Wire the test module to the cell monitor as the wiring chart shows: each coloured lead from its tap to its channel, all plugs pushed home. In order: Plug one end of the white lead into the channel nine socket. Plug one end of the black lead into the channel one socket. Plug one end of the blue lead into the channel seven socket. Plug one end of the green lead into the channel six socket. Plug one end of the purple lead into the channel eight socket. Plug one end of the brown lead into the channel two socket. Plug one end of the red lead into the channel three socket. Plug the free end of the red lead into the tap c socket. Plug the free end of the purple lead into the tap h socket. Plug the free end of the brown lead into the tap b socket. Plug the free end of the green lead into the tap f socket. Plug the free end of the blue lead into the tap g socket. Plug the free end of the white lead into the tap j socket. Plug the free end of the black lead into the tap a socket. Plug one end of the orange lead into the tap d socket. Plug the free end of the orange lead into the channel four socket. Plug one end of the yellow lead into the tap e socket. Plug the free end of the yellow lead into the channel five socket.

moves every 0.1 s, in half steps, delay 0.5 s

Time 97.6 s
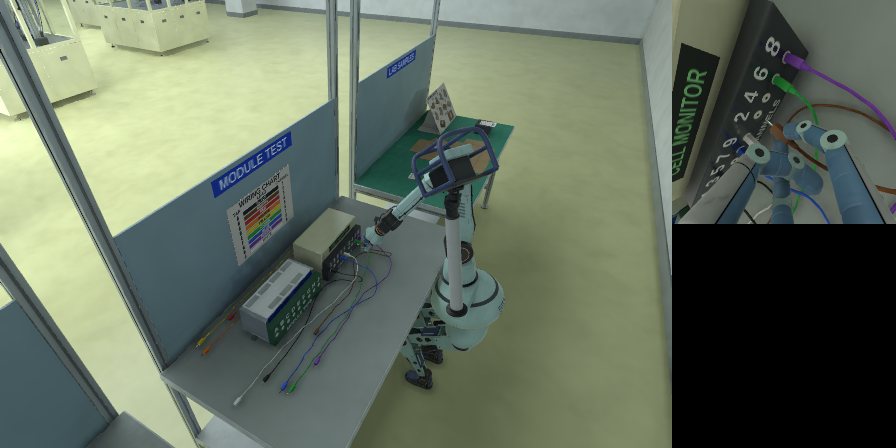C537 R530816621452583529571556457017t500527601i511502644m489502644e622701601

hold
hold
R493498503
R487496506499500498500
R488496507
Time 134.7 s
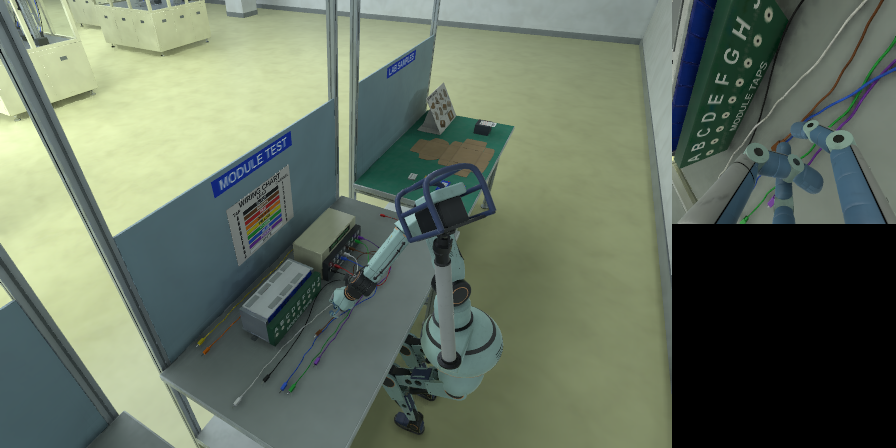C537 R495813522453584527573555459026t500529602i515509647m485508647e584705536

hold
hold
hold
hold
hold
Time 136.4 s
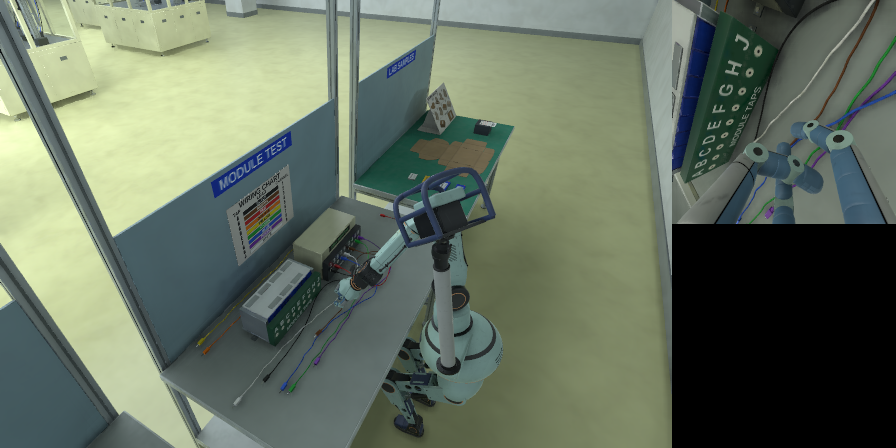C537 R501812537449582527569557456026t500529602i515509647m485508647e594702535

R540498601503514503500
R540498601503514501500
R540498602503512501500
R538498601503512501500
R539498603502512499500
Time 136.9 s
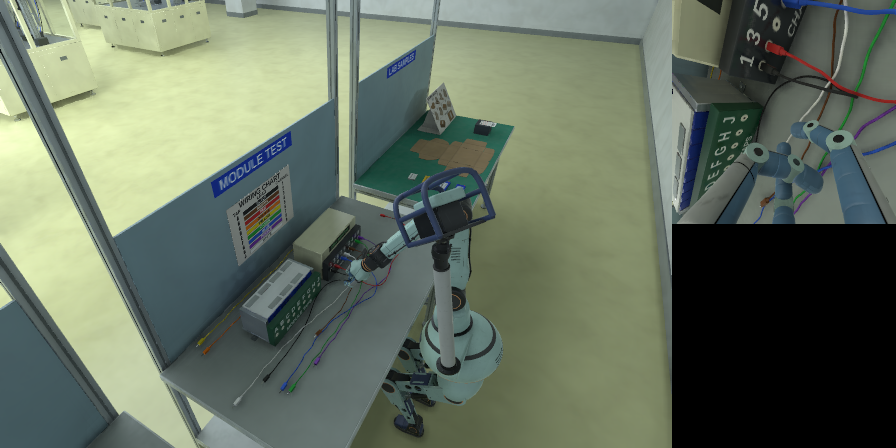C537 R512811565448580531563560451026t500529602i515509647m485508647e604700532

R540498602502510499500
R540498602502508499500
R540498601502506499500
R540498602500504500500
R540500601
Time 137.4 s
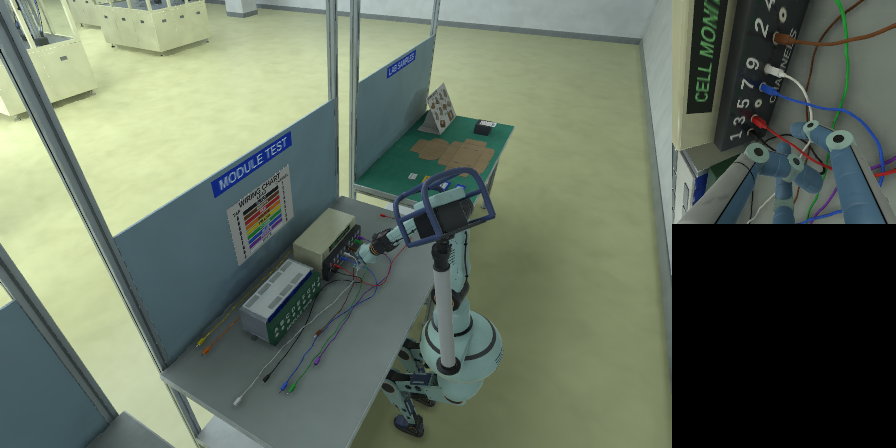C537 R523811593450578538556562445026t500528602i515509647m485508647e601701530

R540500602
R540500602500500500500
R540502602500498500500
R540506602500494500500
R540510601500492500500
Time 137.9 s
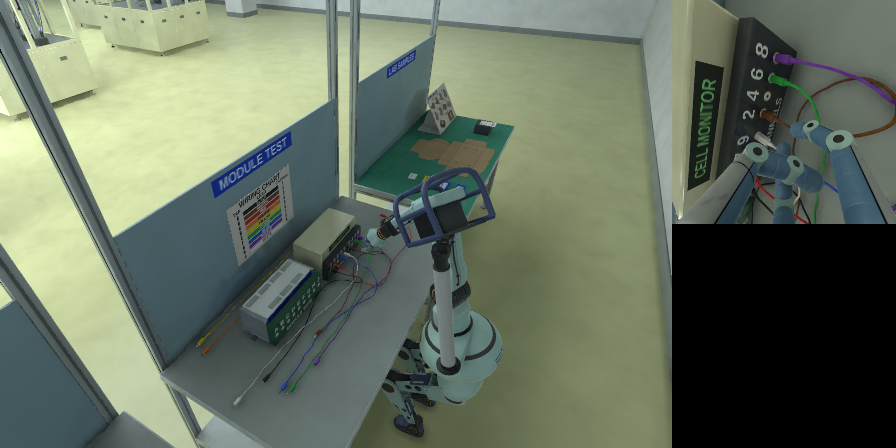C537 R534811620453578541553562442026t500529602i515509647m485508647e593703539

R540512601500492500500
R542516602500490500500
R542518602501488497500
R540518601502486499500
R540520601504484498500
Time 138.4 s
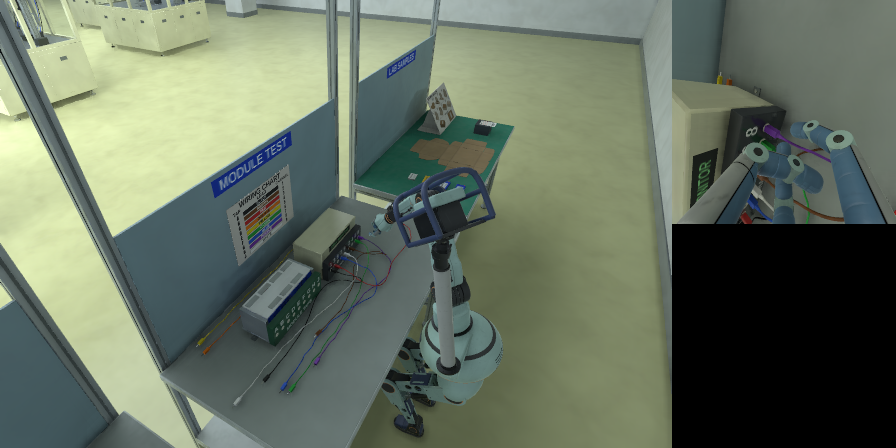C537 R545812648452579539554561443026t500529602i515509647m485508647e589709558

R541522600505484498500
R540522601505484498500
R539522599507482497500
R535526585507488497500
R527528567504494498500
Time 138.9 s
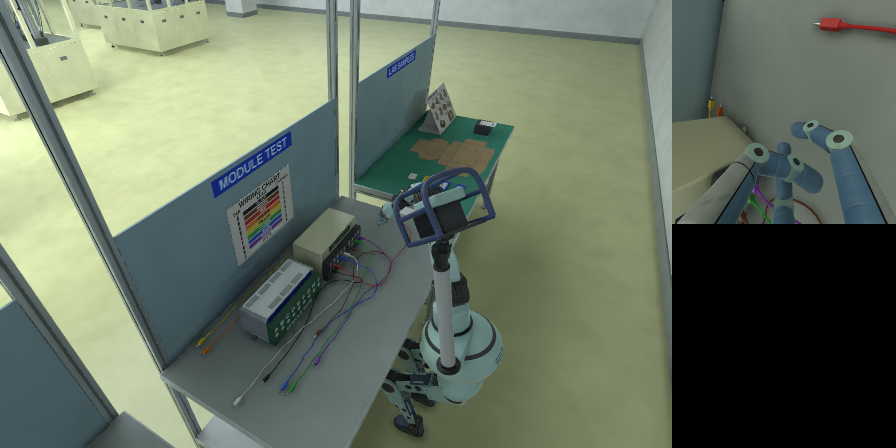C537 R556816676449580533561560449026t500529602i515509647m485508647e592721581

R514532542
R506534519
R502522505
hold
hold
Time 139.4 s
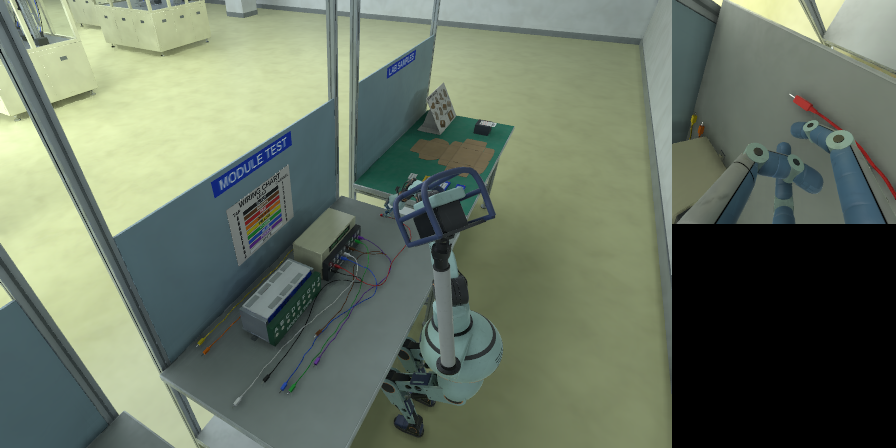C537 R566822702447580528570560461026t500528602i515509647m485508647e599743603

hold
hold
hold
R498500501
R499498503
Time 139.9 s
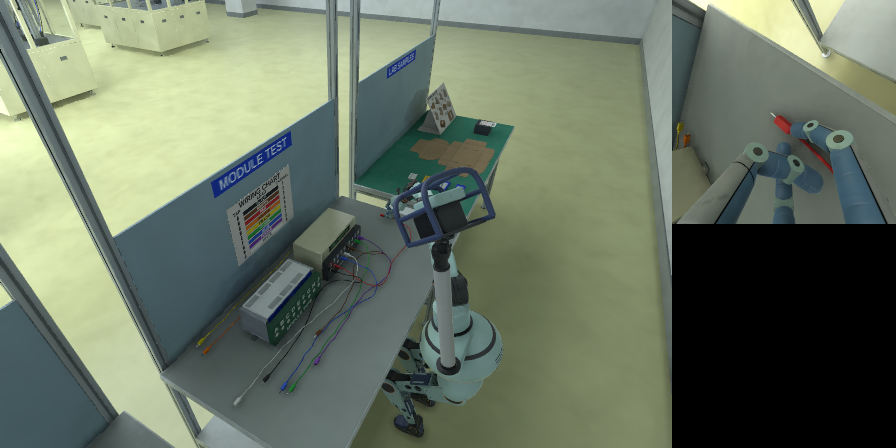C537 R568828707447580528571560462026t500529602i515509647m485508647e601751608

hold
R500500500
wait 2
R497506503502496499500
R494512507503494501500
R489516509
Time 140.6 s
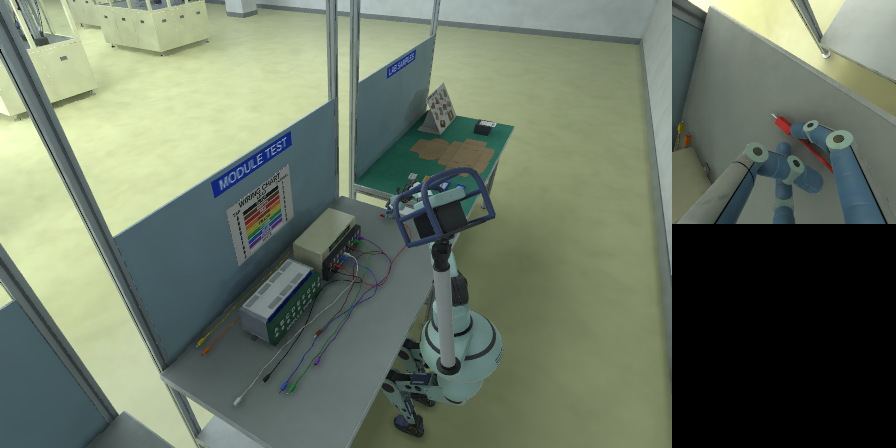C537 R568828708447580528571560462026t500529602i515509647m485508647e601751608

R486516508500498500500
R489514505
R496512502
Ri500501500
Ri500502501m499503500
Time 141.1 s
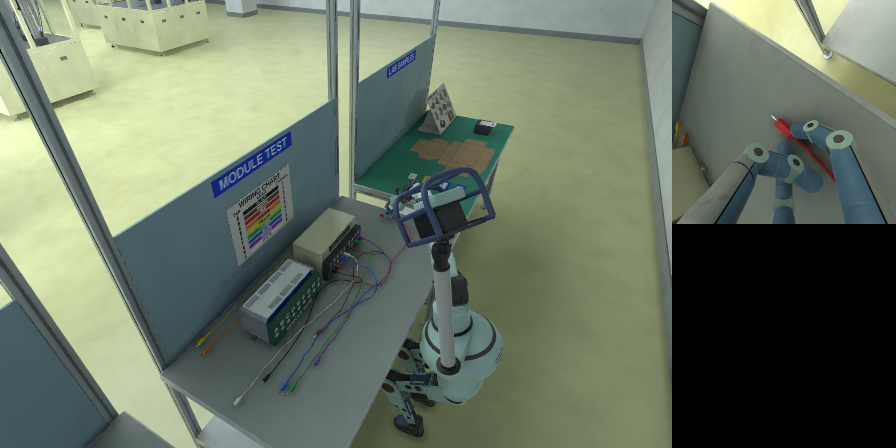C537 R567830709446580527571561465026t500529602i515509647m485508647e601753609

R498506501i500504501m499505500
Ri500506502m499507501
Ri491499500m509499500
Ri483492490m517492490
Ri485493490
Ri486497491m514496491
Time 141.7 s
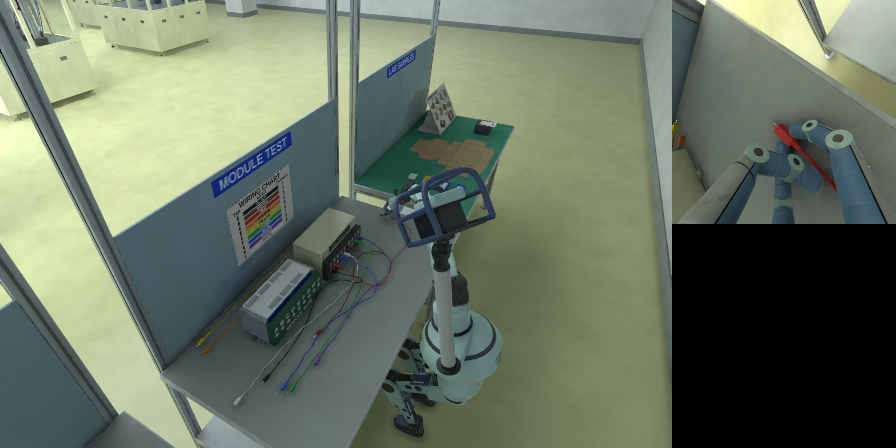C537 R566832709446580527572560465025t500529602i515507646m485507646e600756610

Ri487501494m513501494
hold
hold
hold
hold
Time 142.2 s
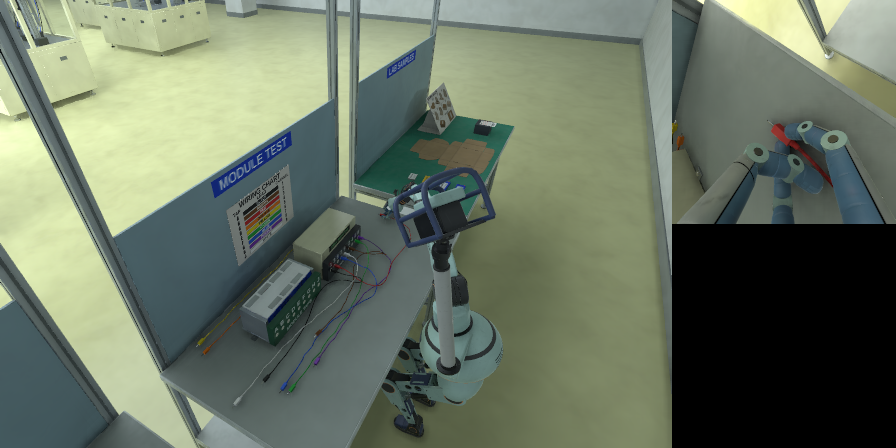C537 R565833710446580527572560465018t500528602i511502644m489503644e600756610

hold
Rt500499499i482494489m516493490
hold
Rm517494490
Rt500500501i484498491m517497491
Rm517498491
hold
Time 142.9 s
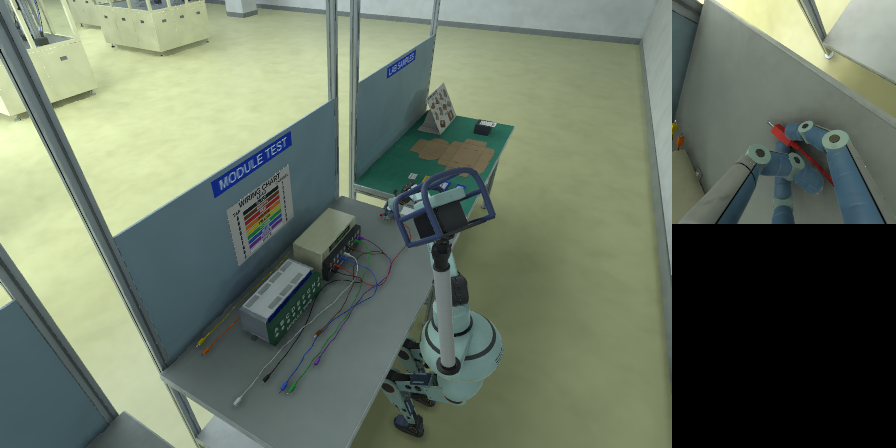C537 R565833710446580527572560465019t500529602i511503644m489504644e600756610

hold
hold
hold
R503480488
R503460472
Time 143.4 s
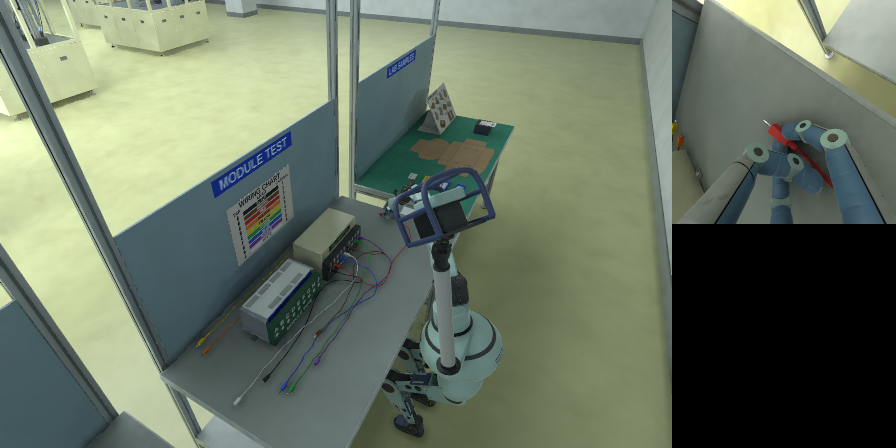C537 R565833710446580527572560465017t500528602i511500643m488501643e600756610

R494456441498504501500
R483466416495508502500
R476472399493514503500
R472476396492518501500
R472478396492518501500
R470480397493516503500
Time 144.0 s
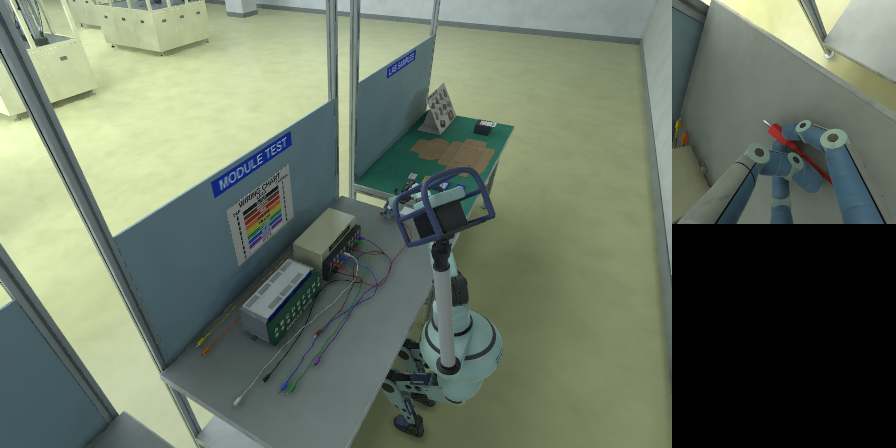C537 R566828707446580527572561465017t500528602i511500643m488501643e600751608

R470480397495514502500
R470478395497514499500
R470480395499512498500
R470482397499510498500
R469484398499508498500
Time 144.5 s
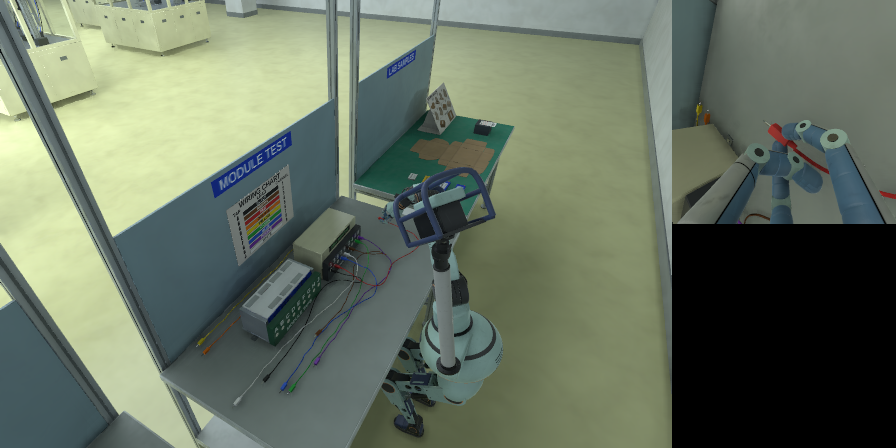C537 R560821681448580531564560453017t500528602i511500643m488501643e594727588

R467484399499506498500
R463488400502504499500
R459492400502502499500
R457494401
R456496404500498500500
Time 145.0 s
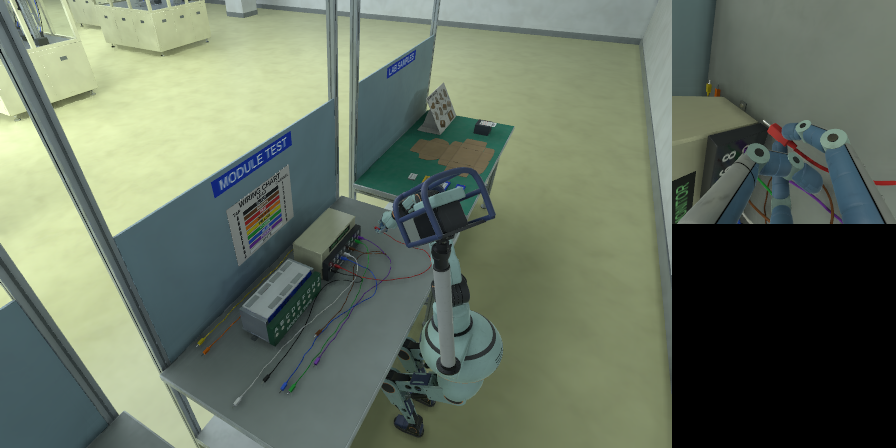C537 R552816653451579536557560445017t500528602i511500643m488501643e590711564

R453500403502494499500
R453502403
R452500405500492500500
R452500405500490500500
R451502403498488501500
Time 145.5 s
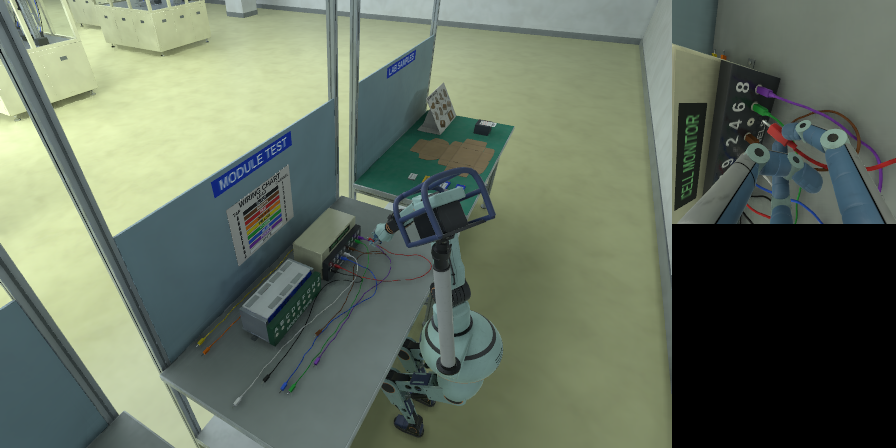C537 R542813626454579540556561443017t500528602i511500643m488501643e592704542

R453502403497488499500
R451500403498486501500
R452500405497486499500
R449502404497486499500
R448502405497486497500
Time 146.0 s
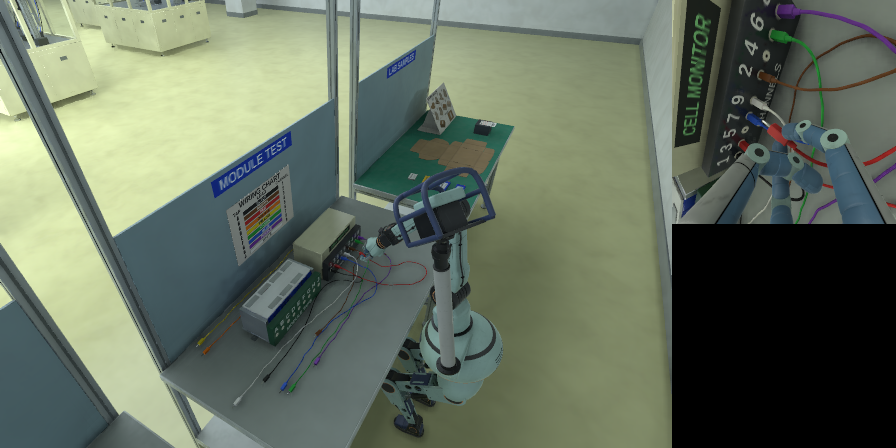C537 R530812599452579539559562447017t500528602i511500643m488501643e599701530

R444500407497486497500
R443502409497488497500
R437502412497490497500
R434504413498492496500
R433504416498494496500
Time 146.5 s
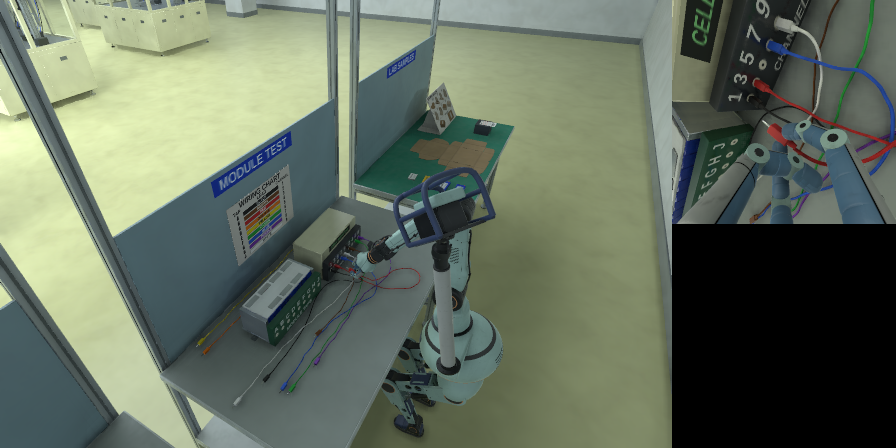C537 R517812573449580532565561454017t500528602i511500643m488501643e605700531

R433504416498496496500
R431502417498498496500
R430502415498498496500
R431504417498502496500
R431504417499504498500
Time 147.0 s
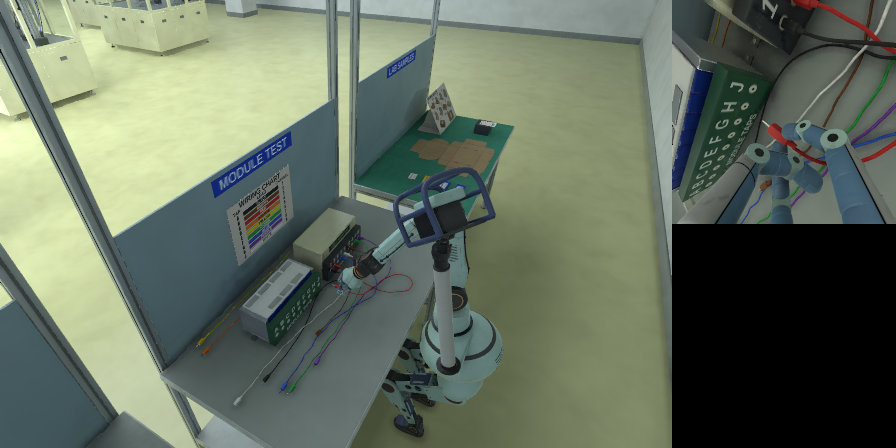C537 R501813548449582526571557459017t500528602i511500643m488501643e595702535

R429506418499506498500
R431510423499506498500
R436520438
R444528461
R459532485
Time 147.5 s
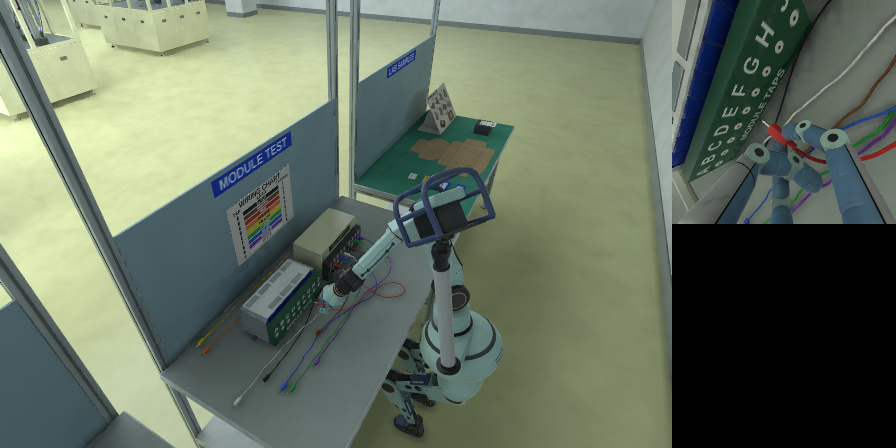C537 R483813525453584525574554459017t500528602i511500643m488501643e577707530

R473530503
R488518507
R497506503500500500500
hold
hold
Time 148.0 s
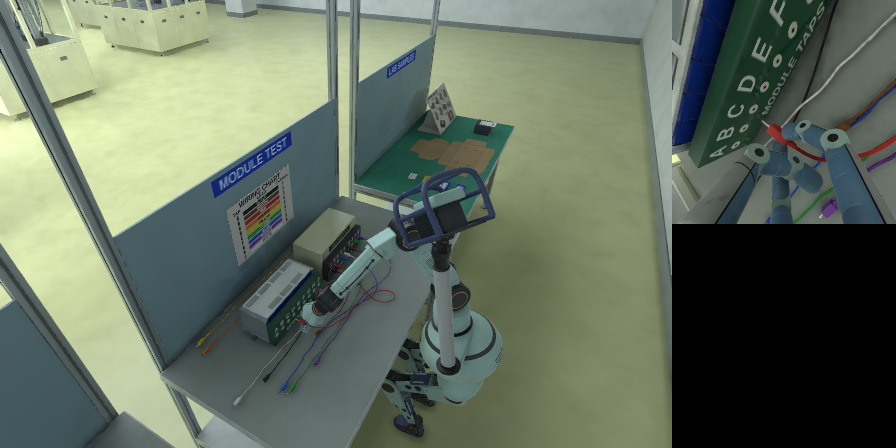C537 R465818507455585527573552456017t500528602i511500643m488501643e559717520

hold
R497500503499500498500
R493498505497502497500
R492498506496502495500
R492498508498502495500
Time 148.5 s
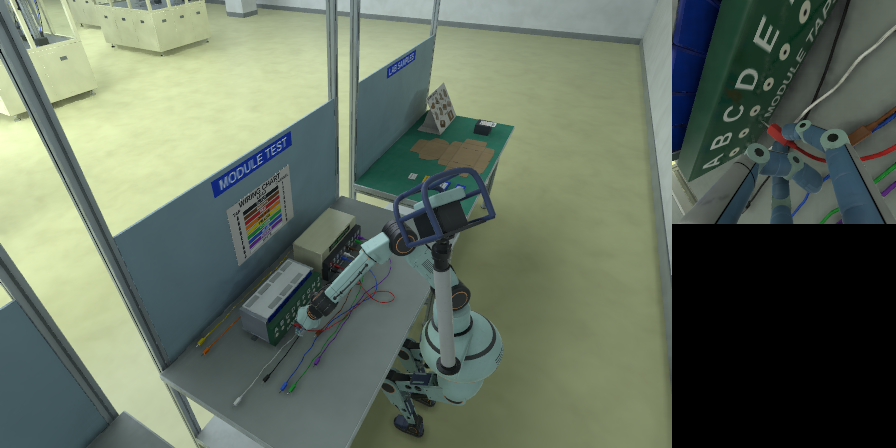C537 R462822507455585527573552456017t500528602i511500643m488501643e555719519

R492500508498502496500
R492498506498502496500
R493498505
R493500505
R492500506500502500500
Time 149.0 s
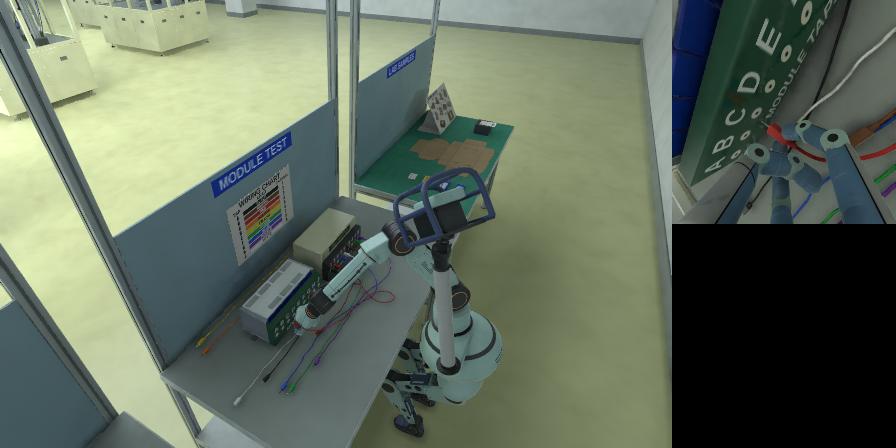C537 R461822508457587526574550455017t500528602i511500643m488501643e554720520

R491500504
hold
hold
hold
R493500505
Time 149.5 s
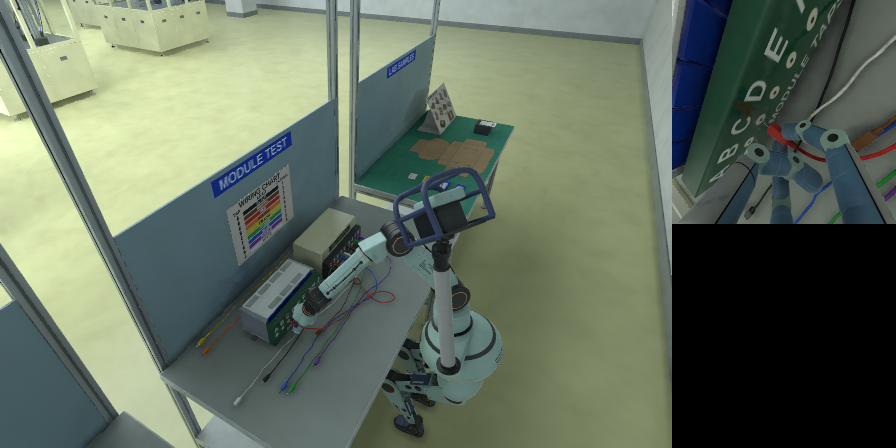C537 R459821510460588525575547453017t500528602i511500643m488501643e553721520

R488500507
R486498508
R486498508
R484498509
R482498510
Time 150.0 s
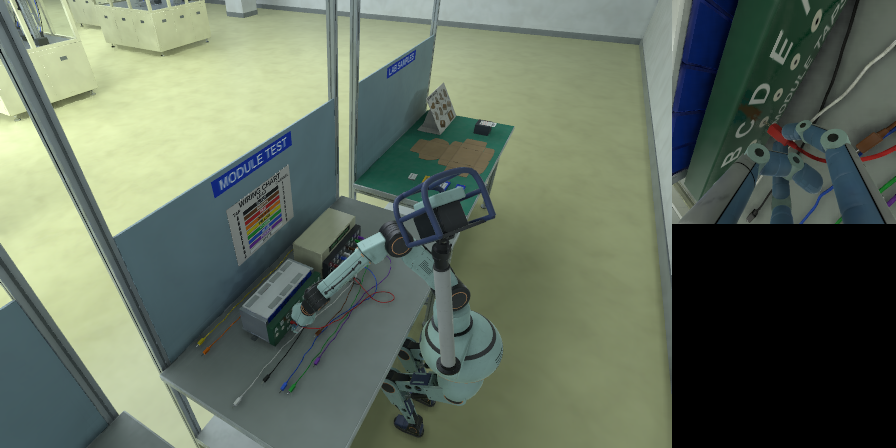C537 R458821510460588526574547453017t500528602i511500643m489501643e552722520

R482500510
R484502509
R490500507
R495500504
R504504498t500499496
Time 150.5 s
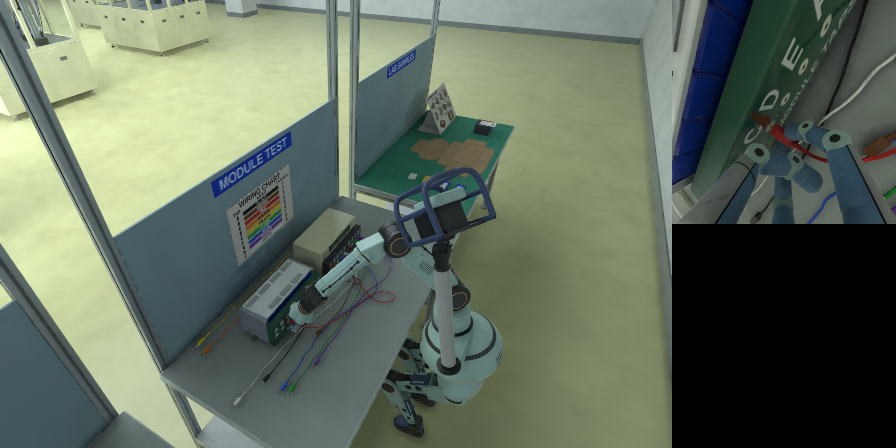C537 R455821512460588526575547453018t500528602i511504644m489505643e551723520

R511506495t500497498
R509504496500498500500t500499497
Rt500501502i485500493m517498492
R504500498t500502503i485502493
hold
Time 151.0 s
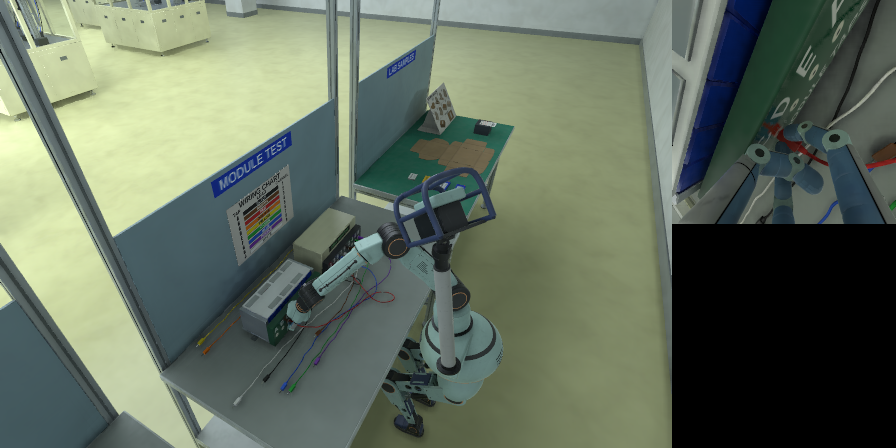C537 R453821513460588526574547453018t500528602i511502643m489504643e549724521

Rt500500499i504504500m499503498
Ri508505499m492505499
Ri508505499
Ri509505499m492504498
Rt500500501i503504503m497504502
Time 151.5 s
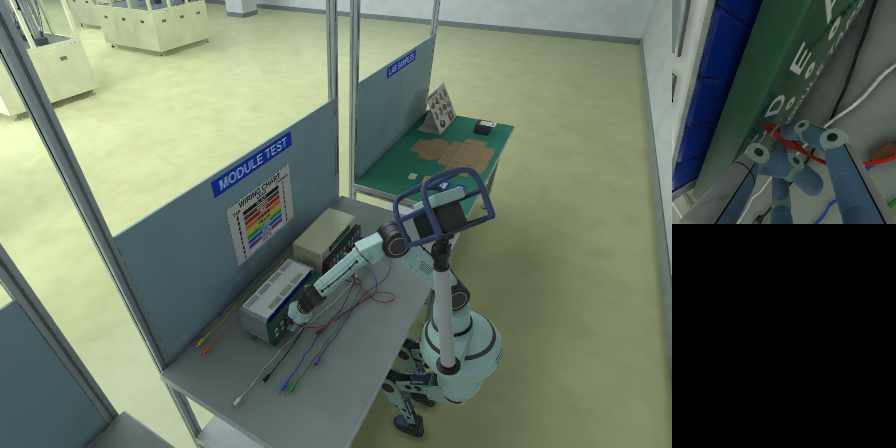C537 R454821513460588525575548454017t500528601i510499642m488501643e550723521

Ri497503503m503502503
Rt500500502i494502503m507500503
Ri496502503m505500503
hold
hold
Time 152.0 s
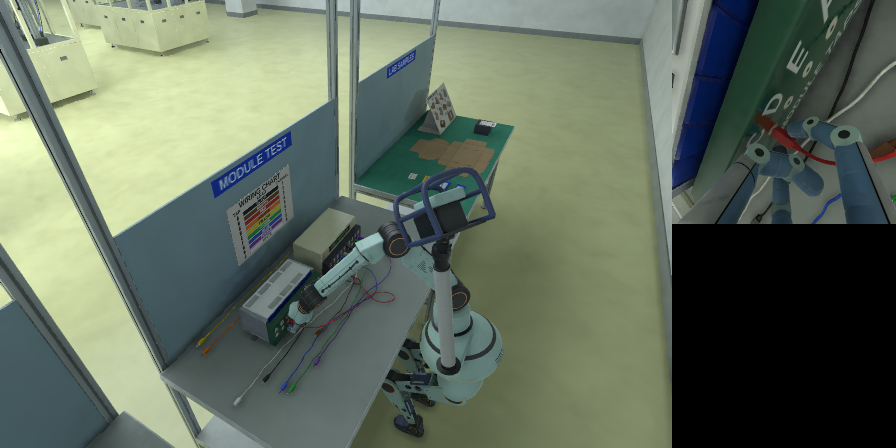C537 R455821512460588525575548454028t500528600i518504641m481506641e550723521

hold
R510498493502498504500
R519496488504496509500
R521494484505496511500
R520496487506496508500
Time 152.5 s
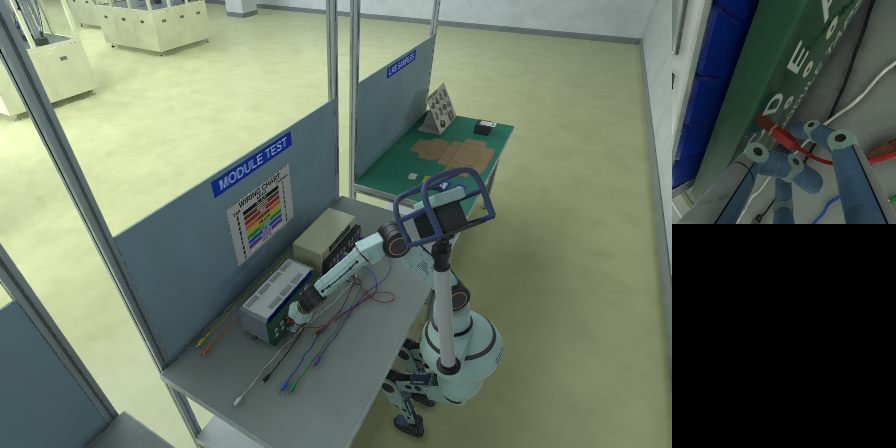C537 R455821512460588525575548454026t500528602i516509646m485508646e550723521

R512498493
hold
R500500500
hold
Ri492495500m510495499
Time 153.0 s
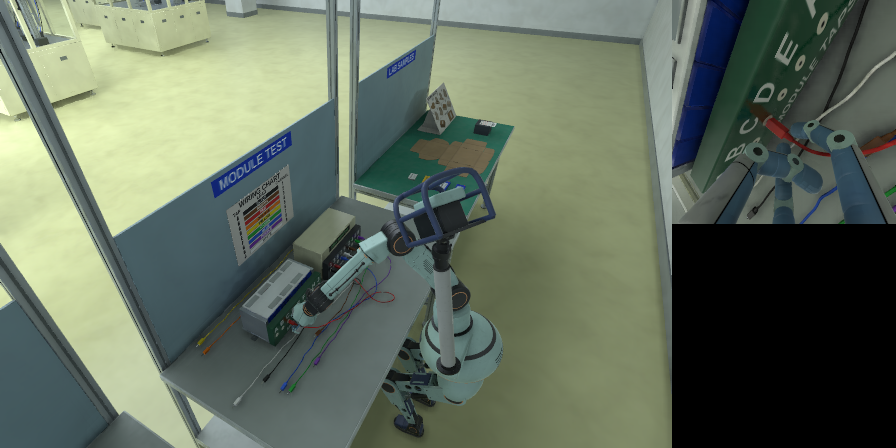C537 R458820510454585527573553457026t500528602i515509646m485508646e553720520

Ri491495499
Ri491495499
hold
Ri492496497m505498498
Ri489495495m507497497
Rt500500498i487493493m509497496
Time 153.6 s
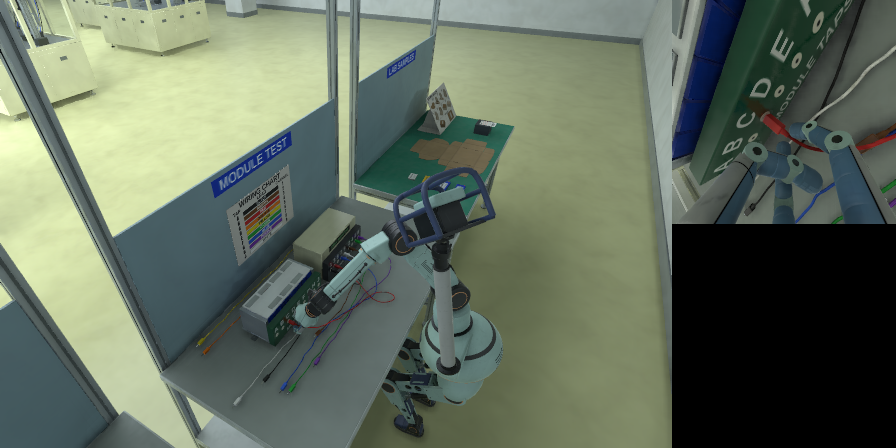C537 R459820509453584527573554458020t500528602i512507647m489506646e554720520

Ri486493492m511496495
Ri485493490m513496493
Ri485494490m515497492
hold
hold
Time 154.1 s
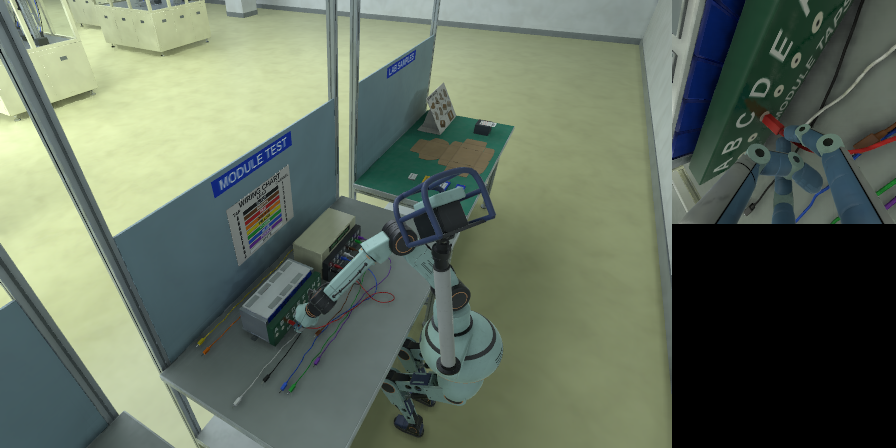C537 R459820509453584527573554458014t500528602i507504647m492503647e555719520

hold
Rt500500502i500503500m501501499
Ri500504500m502502499
R493500503i499505500
R489502505t500500499i498504500m503501499
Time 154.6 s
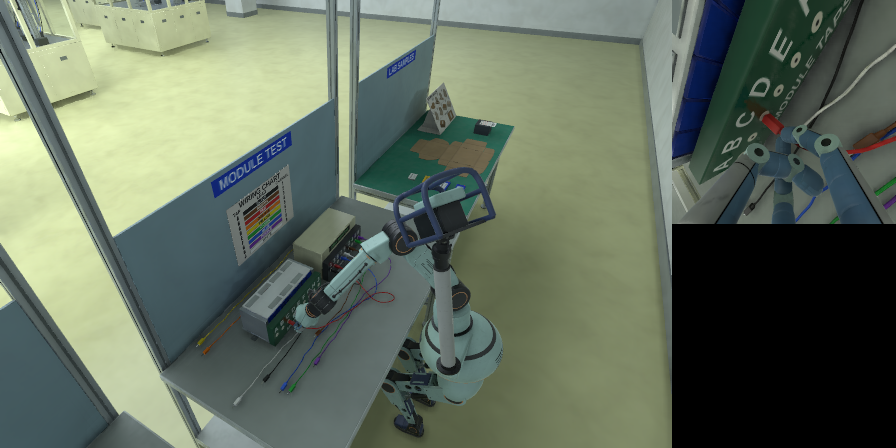C537 R459820509453584527573554458011t500528600i505502645m494503646e555719520

R486502508t500500498i496502500
R484502509i495498499m504496498
R482504510
R482506510499498503500t500500501i498494499m502494499
Ri497489497m503489497
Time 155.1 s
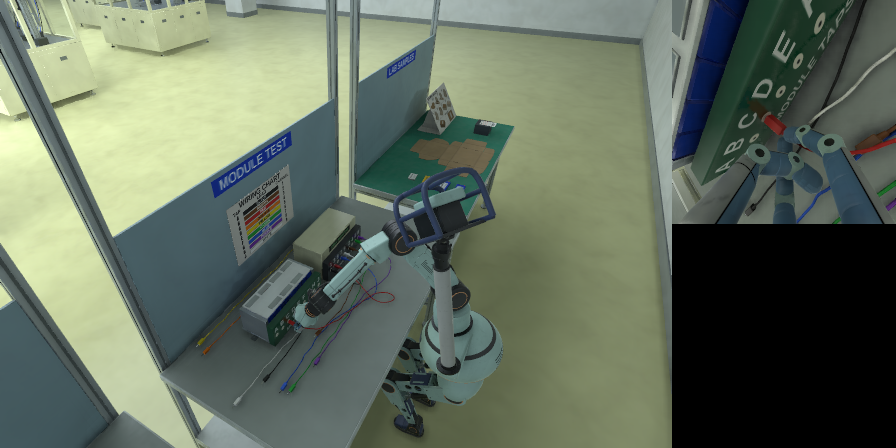C537 R459820509453584527573554458014t500528602i507506646m494505646e554720520

Ri496483494m504484495
R495508502t500500501i494480492m505480493
R502504499i491479490m507480492
R498502501i491481490m508481491
hold
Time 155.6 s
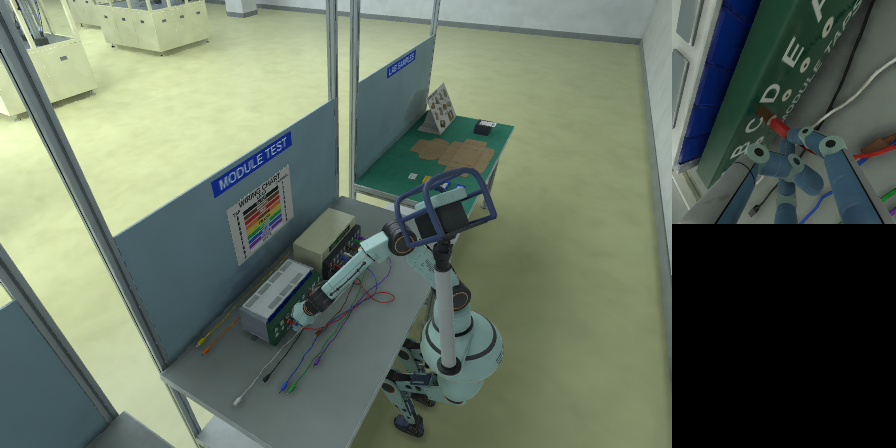C537 R457819510453584526573554458017t500528601i507509647m493509647e554720520

hold
hold
Rt500500499i509505502m491505502
Ri508505500m492505500
Ri508505500m492504500
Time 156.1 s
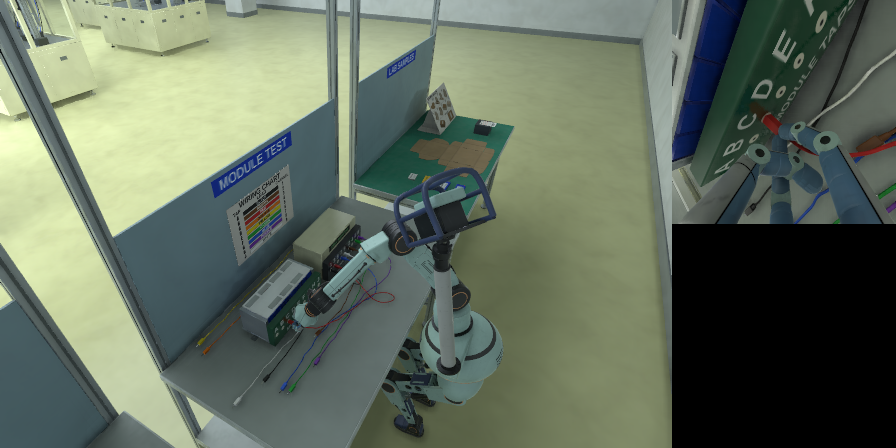C537 R459820509453584526573554458013t500528602i508497645m493497645e554720520

Rt500500501i509505500m489501499
R500502500i505503501m487503501
Ri500503502m496504502
Ri497504501m502505502
Rt500500498i496504501m506504501
Ri497503500
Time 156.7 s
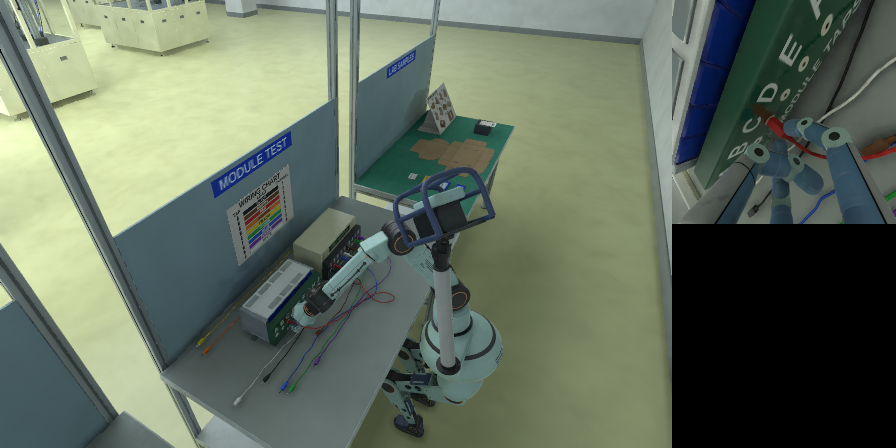C537 R457820510452584526572555458022t500528601i516500645m487501645e554720520

Ri498502500
Rm501501500
Rt500500501
R502496499
R504478494t500500502
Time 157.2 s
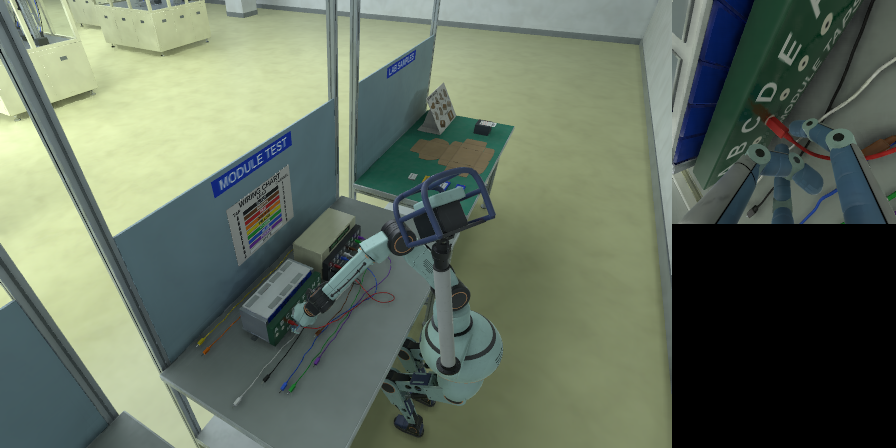C537 R457820510452584527572555458027t500528601i516507646m483507646e554720520

R507460490502498499500
R513464485503486503500
R516480482503472507500
R520490480504466509500
R519492479504464509500
R521492478501464508500
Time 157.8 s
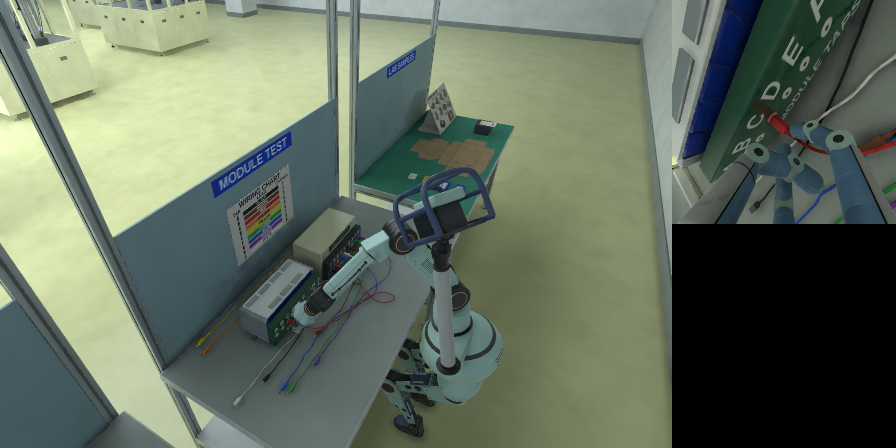C537 R458817509452584527573555459026t500528602i515508646m485508646e555719520

R521494478501464508500
R521496478503464507500
R521498478502464505500
R521500478500464504500
R522500480500464504500
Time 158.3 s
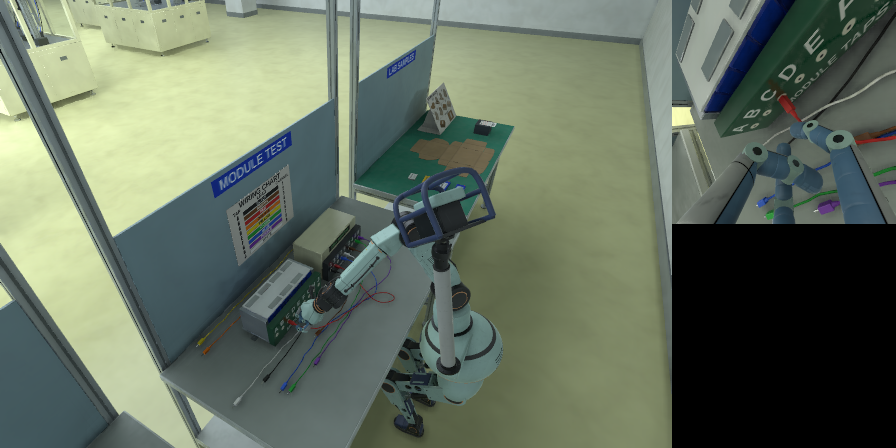C537 R462812504441579515577561481026t500528602i515508646m485509646e563714523

R521500478500464504500
R522500475499464503500
R523504477500464500500
R521504478500462500500
R519508479500464500500
